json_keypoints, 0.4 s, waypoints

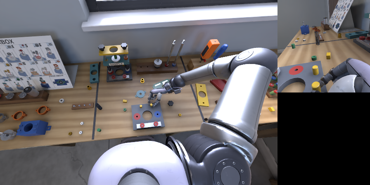R 326 -102 34, -70 40 -59, 50 87 0, 3, tips 15 28 104, 14 49 105, 5 38 52, -8 36 47. Base. Head -6 63. Camera 113 -8 614, 45 -4 -89, -10 -99 0
{"arm": {"points": [410.4, -150.0, 105.3, 320.8, -111.8, 34.3, 332.2, -91.8, 34.4], "thumb": [14.6, 27.9, 104.3], "index": [13.8, 48.9, 105.1], "middle": [5.4, 38.2, 52.4], "ring": [-8.4, 36.3, 47.3]}, "base": [0.0, 0.0, 0.000], "head": [-0.100, 1.098]}

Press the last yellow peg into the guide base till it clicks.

{"arm": {"points": [410.9, -150.7, 102.7, 322.0, -111.2, 31.8, 331.9, -93.8, 31.8], "thumb": [13.9, 41.6, 99.9], "index": [15.4, 36.6, 100.3], "middle": [5.4, 37.7, 53.0], "ring": [-8.4, 35.9, 47.6]}, "base": [-0.1, 0.1, 0.000], "head": [-0.099, 1.096]}
